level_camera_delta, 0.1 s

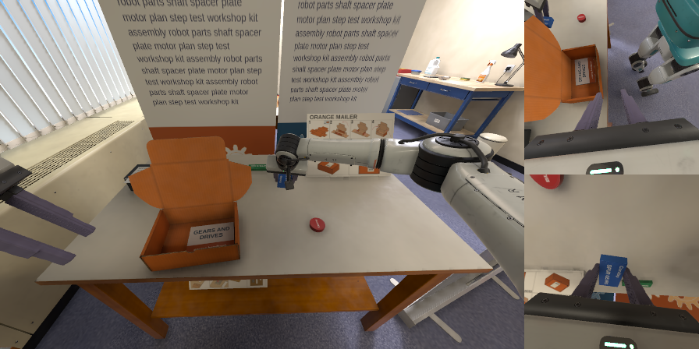R 92 433 557, 8 83 55, -99 -1 16, 55. L -339 286 181, 50 86 7, 14 0 -99, 44. Base. Head -15 36. Camera 1321, 0 59 81, 100 0 0

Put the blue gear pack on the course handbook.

R478495451499496500490 L500500500 B500500500
